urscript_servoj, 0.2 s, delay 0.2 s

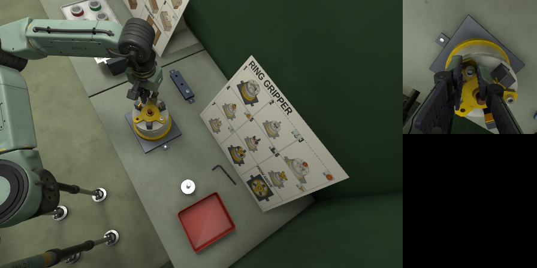R joints -85 106 70 113 -113 -102 -78, 599 177 130, 0 0 -100, 71 -71 0, 19. Torso joints 613. Base. Camera 537 -190 760, 24 27 -93, 90 -42 11
servoj([-1.4881, 1.8428, 1.2179, 1.9707, -1.9686, -1.7719, -1.3580])
rq_move(215)
set_torso([0.613])
set_base([0.000, 0.000, 0.0000])

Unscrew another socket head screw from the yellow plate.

servoj([-1.4858, 1.8421, 1.2175, 1.9704, -1.9676, -1.7755, -0.4266])
